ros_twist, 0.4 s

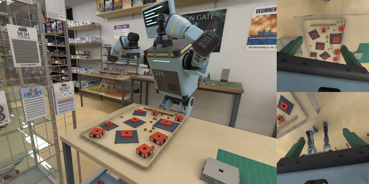R 335 -148 313, 0 0 -100, 0 -100 0, 110. L 338 143 390, 0 0 -100, 0 100 0, 110. Base. Camera 1074 739 386, -65 -72 -25, -74 67 3

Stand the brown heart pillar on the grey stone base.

right_twist: {linear: {x: 0.000, y: 0.000, z: 0.000}, angular: {x: 0.00, y: 0.00, z: 0.00}}
right_gripper: {position: 0.110}
left_twist: {linear: {x: 0.000, y: 0.000, z: 0.000}, angular: {x: 0.00, y: 0.00, z: 0.00}}
left_gripper: {position: 0.110}
cmd_vel: {linear: {x: 0.036, y: -0.058}, angular: {z: -0.254}}
